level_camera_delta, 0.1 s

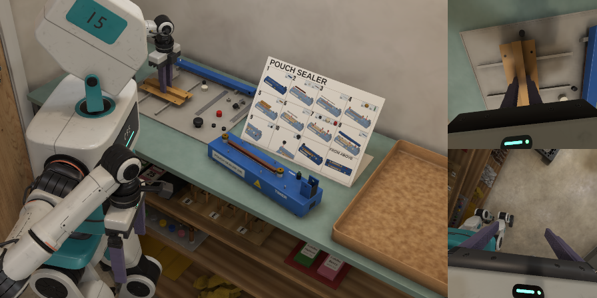R -173 985 839, 0 100 0, -18 0 -98, 128. L -180 1207 1839, 0 100 0, 57 0 82, 21. Base. Camera 1250, 2 63 77, 100 -3 0

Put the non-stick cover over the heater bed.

R500500500 L509470487500500500494 B500500500
